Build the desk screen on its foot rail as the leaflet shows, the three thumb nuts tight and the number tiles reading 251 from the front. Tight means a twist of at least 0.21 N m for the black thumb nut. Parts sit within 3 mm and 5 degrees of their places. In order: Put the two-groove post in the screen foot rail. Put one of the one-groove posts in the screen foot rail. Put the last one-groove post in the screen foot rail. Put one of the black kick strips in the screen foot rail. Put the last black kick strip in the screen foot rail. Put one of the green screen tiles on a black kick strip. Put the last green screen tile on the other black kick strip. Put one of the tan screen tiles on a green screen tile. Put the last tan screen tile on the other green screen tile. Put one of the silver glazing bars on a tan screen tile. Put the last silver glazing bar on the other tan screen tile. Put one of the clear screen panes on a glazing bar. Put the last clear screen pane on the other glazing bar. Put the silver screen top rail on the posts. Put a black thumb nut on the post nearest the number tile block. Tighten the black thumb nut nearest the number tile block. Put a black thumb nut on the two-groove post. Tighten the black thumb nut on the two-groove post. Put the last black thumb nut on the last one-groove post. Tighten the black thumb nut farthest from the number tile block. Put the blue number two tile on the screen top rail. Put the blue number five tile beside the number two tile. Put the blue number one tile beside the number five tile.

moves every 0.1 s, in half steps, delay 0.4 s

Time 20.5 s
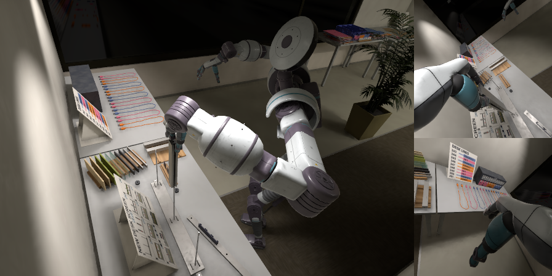C539 R518696663500600501402500521119t521486652i530630654m506630655e648658707 L480656431499600501543501410014t523463653i522412654m509444579e587638368

hold
Lt500484496
hold
L499506497
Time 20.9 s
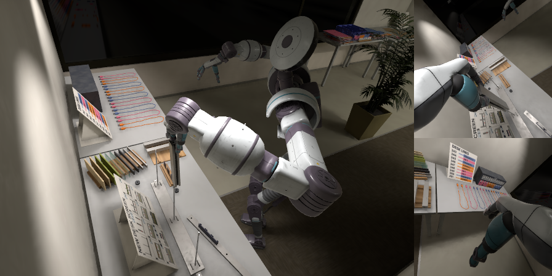C539 R519696663500600500402500521119t521486652i530630654m506630655e648658707 L481657431499600501543502410014t523462652i522412654m509444579e587638368

L499502497497500501500
L496500499
hold
hold
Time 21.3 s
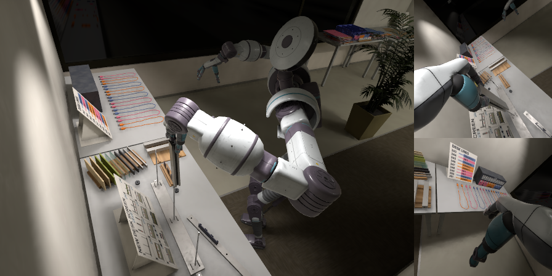C539 R519696663500600500402500521119t521486652i530630654m506630655e648658707 L480657431499600501543502410014t522463652i522412654m509444579e587638368

hold
hold
hold
Lt502483495
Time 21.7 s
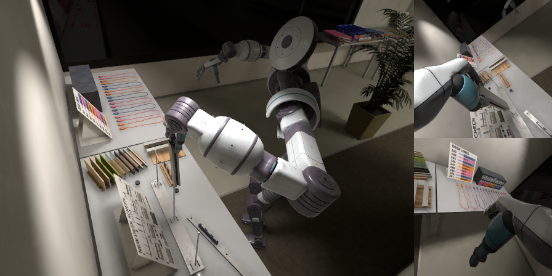C539 R518696663500600501402500521119t521486652i530630654m506630655e648658707 L480657431498600500543501410014t522463653i522412654m509444579e587638368

hold
hold
L503496499498498506500
L504494499494498511500
L506494500
L504496501498500506500
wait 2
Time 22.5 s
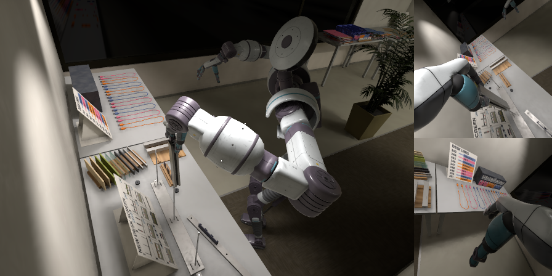C539 R518696663500600500402500521119t521486652i530630654m506630655e648659707 L480656431495600499544501410014t522463653i522412654m509444579e589637368

L500498500
hold
hold
hold
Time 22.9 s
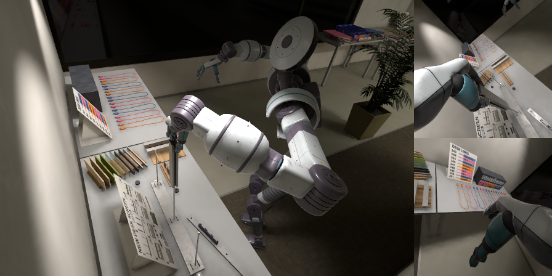C539 R518696663500600500402500521119t521486652i530630654m506630655e648658707 L480656431493600498544501410014t522463653i522412654m509444579e591636367

hold
L499500497
L495500496
L497508497
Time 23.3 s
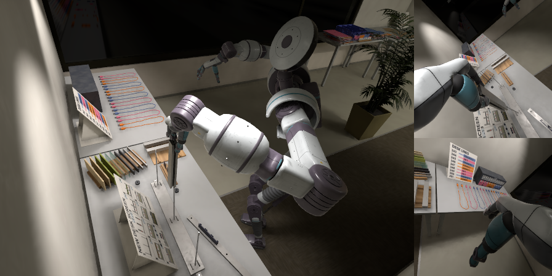C539 R518696663500600501402500521119t521486652i530630654m506630655e648658707 L480656431493600498544501410014t522463653i522412654m509444579e591636367

L498514499
hold
L500508500
hold
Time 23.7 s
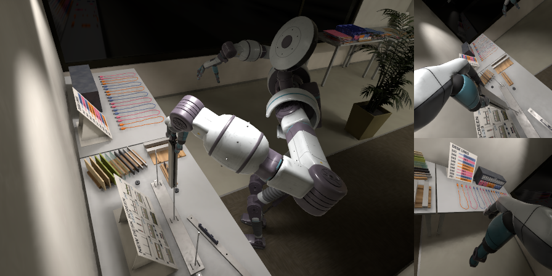C539 R518696663500600501402500521119t521486652i530630654m506630655e648658707 L480657430493600498544501410014t522463653i522412654m509444579e590636368

L499508497
hold
L502504501
L504498501498500499500
L504496501497500501500
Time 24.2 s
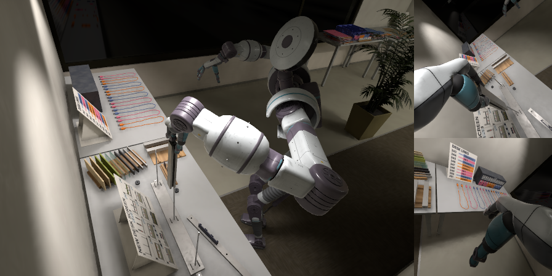C539 R519696663500600500402500521119t521486652i530630654m506630655e648658707 L480657430492600498544502410014t522463653i522412654m509444579e591635367

hold
hold
hold
hold
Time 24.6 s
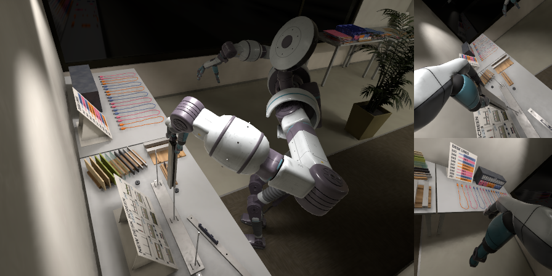C539 R518696663500600501402500521119t521486652i530630654m506630655e648658707 L480657430493600497544501410014t522463653i522412654m509444579e591635367

hold
L501494503
L501490504501498498500
L501490504
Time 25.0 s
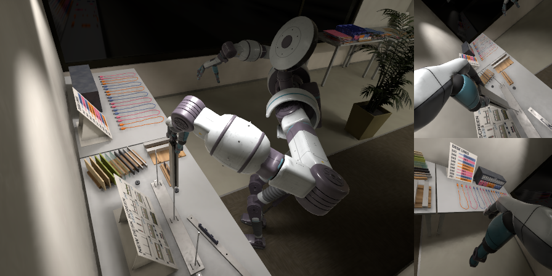C539 R518696663500600501402500521119t521486652i530630654m506630655e648658707 L480657430492600497544501410014t522463653i522412654m509444579e592635367

hold
hold
hold
hold
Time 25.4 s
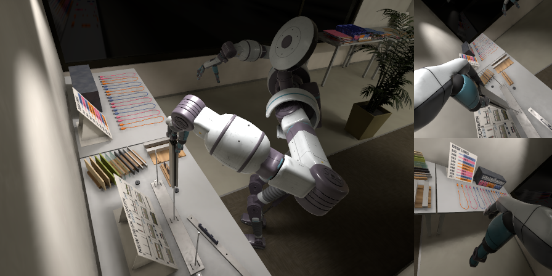C539 R518696663500600501402500521119t521486652i530630654m506630655e648658707 L481656431493600497545501411014t522463653i522412654m509444579e591636368

L500500500
L500504500
L500510500
L500514500
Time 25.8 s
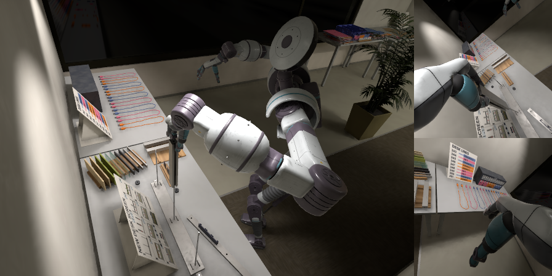C539 R518696663500600501402500521119t521486652i530630654m506630655e648658707 L481655431493600497545501411014t522463653i522412654m509444579e591636368

L500512500
hold
hold
L498506499
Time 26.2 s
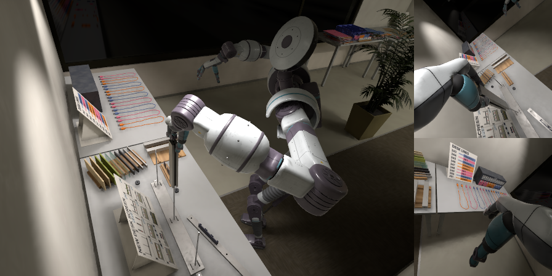C539 R518696663500600501402500521119t521486652i530630654m506630655e648658707 L480657431493600497545501411014t522463653i522412654m509444579e591635367

hold
L498502499
L498496499500502500500
L498492499
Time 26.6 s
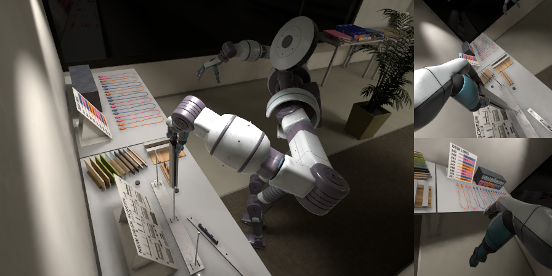C539 R519696663500600500402500521119t521486652i530630654m506630655e648658707 L481657431493600497545501411014t522463653i522412654m509444579e591635367

hold
hold
L502498501
hold
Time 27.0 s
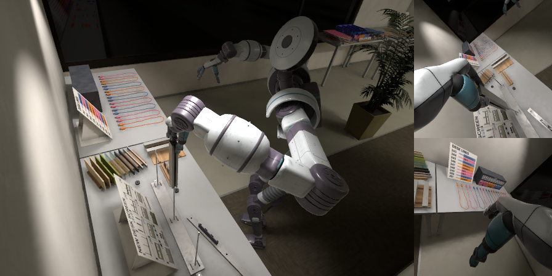C539 R518696663500600501402500521119t521486652i530630654m506630655e648658707 L480657431493600497544501410014t522463653i522412654m509444579e591635367

hold
hold
L502498501
L504498501
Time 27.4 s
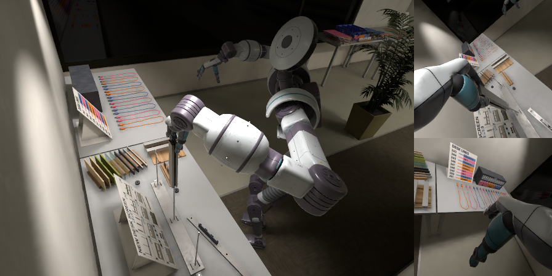C539 R518696663500600501402500521119t521486652i530630654m506630655e648658707 L480656431493600497544501410014t522463653i522412654m509444579e591635368

L504504501
L504512501
hold
L500504500
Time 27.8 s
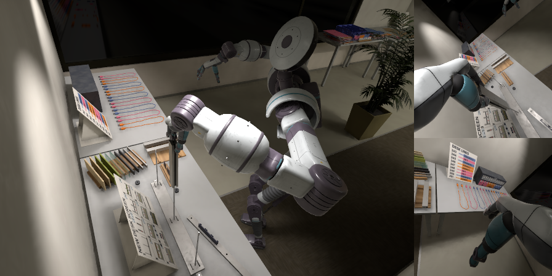C539 R518696663500600501402500521119t521486652i530630654m506630655e648658707 L480656431493600497544501410014t522463653i522412654m509444579e591635367

hold
hold
hold
L500544500501500496500
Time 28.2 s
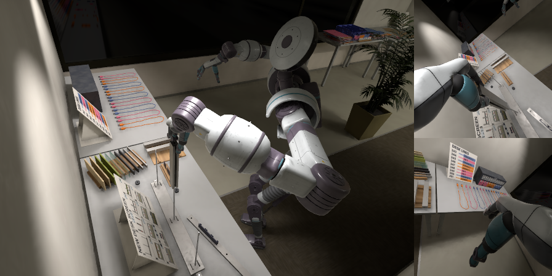C539 R518696663500600501402500521119t521486652i530630654m506630655e648658707 L481658431493600497544501410014t522463653i522412654m509444579e592634367

L499588497502500492500t503483495
L499616497505500491500
L497612495505500491500
L499612497505500491500
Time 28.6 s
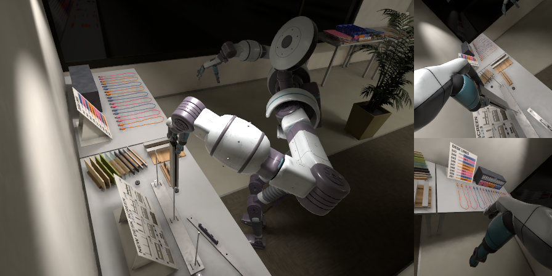C539 R518696663500600501402500521119t521486652i530630654m506630655e648658707 L481660431493600498544501410014t522463653i522412654m509444579e592634367

L499612497505500491500
L499612497505500491500
L499612497505500491500
L499612497505500491500
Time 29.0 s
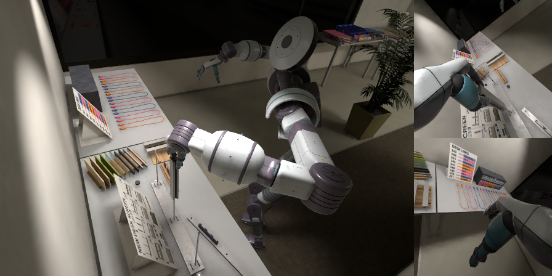C539 R518696663500600500402500521119t521486652i530630654m506630655e648659707 L481683431500600501544500410014t523463653i522412654m509444579e593634367

L499608497504498493500
L501588498502500494500
L501560498
L502528501
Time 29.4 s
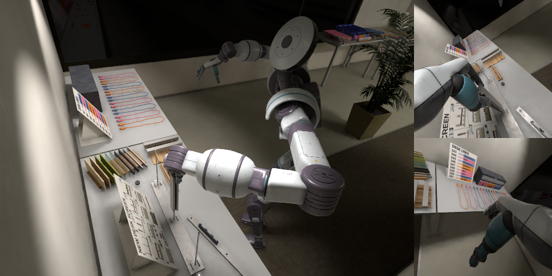C539 R518696663500600500402500521119t521486652i530630654m506630655e648659707 L481706430507600504544501410014t523463653i522412654m509444579e589637368

hold
hold
hold
hold
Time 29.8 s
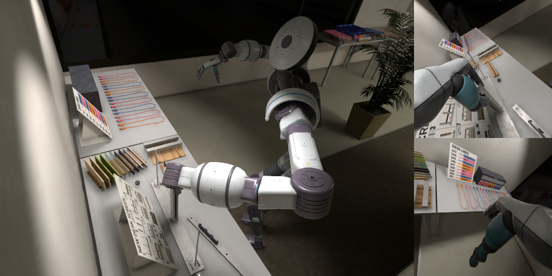C539 R518696663500600501402500521119t521486652i530630654m506630655e648658707 L481720430510599505544501410014t523463653i522412654m509444579e586640368

hold
L501500498500502500500
L501506498
L501514498
L500518500
L500518500
